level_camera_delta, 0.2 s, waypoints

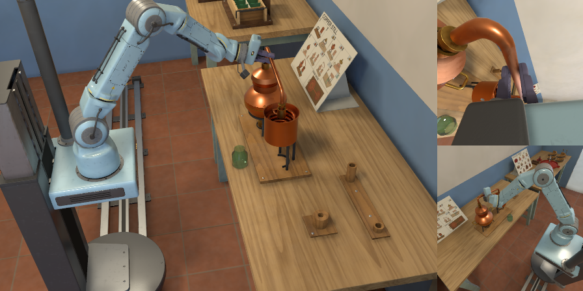R 135 838 1538, 96 29 -2, 29 -94 -16, 14. Base. Camera 1176, -3 62 78, 100 6 0

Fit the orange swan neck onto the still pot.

R500505500501499500493 B500501500
